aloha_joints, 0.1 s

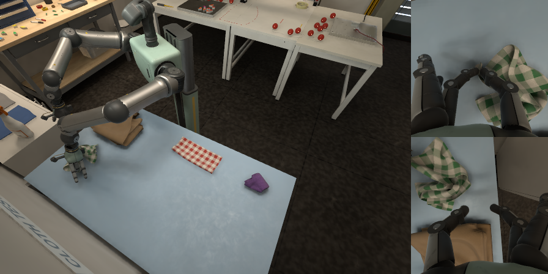R joints 112 11 -118 76 -64 17 -132, 659 -48 938, 20 6 -98, 33 -94 1, 40, tips 0 -29 145, 23 102 129, 0 28 146, -23 102 129. L joints 102 22 -121 74 -56 -1 -122, 724 178 850, 36 3 -93, 7 -100 0, 0, tips 0 9 146, 23 -90 139, 0 -8 148, -23 -81 144. Torso joints 669. Base. Camera 451 1022 1824, -36 -48 -80, -80 60 0
[1.774, 0.376, -2.108, 1.284, -0.971, -0.011, -2.123, 0.00, 0.000, 0.009, 0.146, 0.023, -0.090, 0.139, 0.000, -0.008, 0.148, -0.023, -0.081, 0.144, 1.953, 0.186, -2.053, 1.335, -1.111, 0.296, -2.297, 0.31, 0.000, -0.029, 0.145, 0.023, 0.102, 0.129, 0.000, 0.028, 0.146, -0.023, 0.102, 0.129, 0.669, 0.000, 0.000, 0.000]

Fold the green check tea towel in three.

[1.783, 0.381, -2.105, 1.297, -0.973, -0.018, -2.118, 0.00, 0.000, 0.000, 0.142, 0.023, -0.090, 0.139, 0.000, 0.004, 0.142, -0.023, -0.081, 0.143, 1.953, 0.186, -2.052, 1.335, -1.111, 0.296, -2.296, 0.31, 0.000, -0.030, 0.145, 0.023, 0.102, 0.129, 0.000, 0.028, 0.146, -0.023, 0.103, 0.129, 0.669, 0.000, 0.000, 0.000]
